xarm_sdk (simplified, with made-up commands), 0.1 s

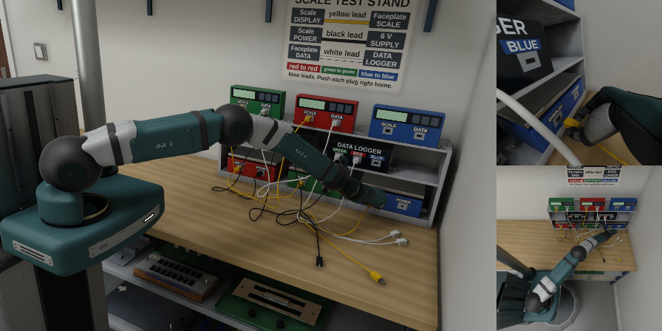R 584 661 59, -7 72 -69, 100 8 -2, 4, tips 16 34 124, 15 61 126, 7 45 63. Base. Camera 654 -455 584, -39 84 -37, 90 44 5
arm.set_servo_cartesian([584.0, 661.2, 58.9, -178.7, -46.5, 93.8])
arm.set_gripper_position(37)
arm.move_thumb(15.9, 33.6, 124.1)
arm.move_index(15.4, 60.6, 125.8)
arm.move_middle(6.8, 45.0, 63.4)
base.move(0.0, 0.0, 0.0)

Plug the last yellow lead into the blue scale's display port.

arm.set_servo_cartesian([585.3, 665.2, 58.5, -179.3, -46.1, 94.6])
arm.set_gripper_position(0)
arm.move_thumb(16.9, 39.5, 123.1)
arm.move_index(16.4, 52.8, 123.3)
arm.move_middle(6.8, 45.0, 63.6)
base.move(-0.1, 0.0, 0.0)
